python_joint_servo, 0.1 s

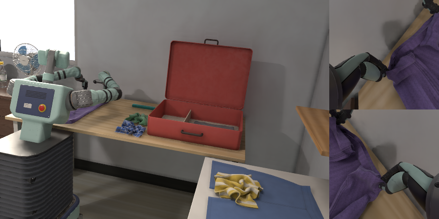R joints 97 42 -52 71 77 -86 65, 753 -110 68, 6 0 -100, 99 14 6, 1, tips 10 34 103, 15 46 104, 3 50 105. L joints 100 39 -55 66 78 -84 64, 762 90 71, 6 1 -100, -99 14 -5, 0, tips 10 -47 98, 17 -45 105, 2 -44 103. Torso joints 86. Base. Camera -1448 -1103 748, 93 21 -31, 25 -97 8
right.servo_j([1.693, 0.736, -0.914, 1.242, 1.348, -1.497, 1.130])
right.gripper.move(0.001)
right.move_thumb(0.010, 0.034, 0.103)
right.move_index(0.015, 0.046, 0.104)
right.move_middle(0.003, 0.050, 0.105)
left.servo_j([1.750, 0.677, -0.960, 1.148, 1.355, -1.468, 1.114])
left.gripper.move(0.000)
left.move_thumb(0.010, -0.047, 0.098)
left.move_index(0.017, -0.045, 0.105)
left.move_middle(0.002, -0.044, 0.103)
torso.move(0.086)
base.move(0.000, 0.000, 0.000)

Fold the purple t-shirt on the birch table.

right.servo_j([1.702, 0.789, -0.904, 1.365, 1.412, -1.594, 1.223])
right.gripper.move(0.000)
right.move_thumb(0.016, 0.059, 0.090)
right.move_index(0.016, 0.030, 0.097)
right.move_middle(0.004, 0.040, 0.101)
left.servo_j([1.755, 0.736, -0.948, 1.281, 1.416, -1.567, 1.209])
left.move_thumb(0.016, -0.059, 0.091)
left.move_index(0.017, -0.029, 0.097)
left.move_middle(0.004, -0.038, 0.100)
